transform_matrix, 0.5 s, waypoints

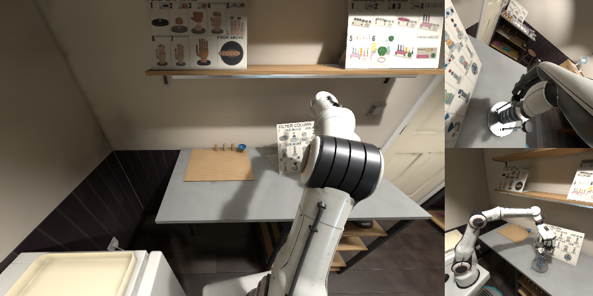R 493 -480 1106, -2 -4 -100, -36 -93 5, 16, tips 21 48 176, 35 84 178, 8 86 177, -14 58 85, -30 58 77. Base. Camera 28 140 1553, 81 -14 -57, -17 -99 0
matrix: 0.934 -0.357 -0.018 0.493 -0.358 -0.933 -0.043 -0.480 -0.002 0.047 -0.999 1.106; gripper: 0.016; thumb: 0.021 0.048 0.176; index: 0.035 0.084 0.178; middle: 0.008 0.086 0.177; ring: -0.014 0.058 0.085; little: -0.030 0.058 0.077
base: 0.000 0.000 0.000

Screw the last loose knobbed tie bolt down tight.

matrix: 0.792 -0.610 -0.028 0.495 -0.611 -0.791 -0.039 -0.482 0.002 0.048 -0.999 1.106; gripper: 0.000; thumb: 0.026 0.074 0.167; index: 0.032 0.070 0.173; middle: 0.008 0.075 0.172; ring: -0.014 0.060 0.079; little: -0.030 0.059 0.073
